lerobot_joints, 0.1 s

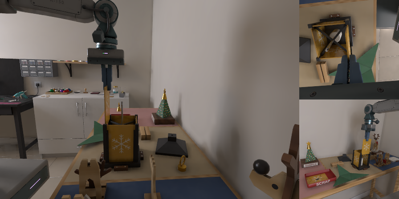R joints -83 7 -66 93 6 85 100, 437 157 261, 0 -1 -100, -99 -11 1, 2. Torso joints 405. Camera 579 -365 327, 0 98 -20, 100 0 3
{"j1.pos": -83.3, "j2.pos": 6.7, "j3.pos": -66.3, "j4.pos": 92.8, "j5.pos": 5.7, "j6.pos": 84.9, "j7.pos": 100.4, "grip.pos": 2, "t1.pos": 404.6}

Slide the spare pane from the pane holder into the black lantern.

{"j1.pos": -83.2, "j2.pos": 6.7, "j3.pos": -66.1, "j4.pos": 94.2, "j5.pos": 5.7, "j6.pos": 83.5, "j7.pos": 100.4, "grip.pos": 0, "t1.pos": 404.6}
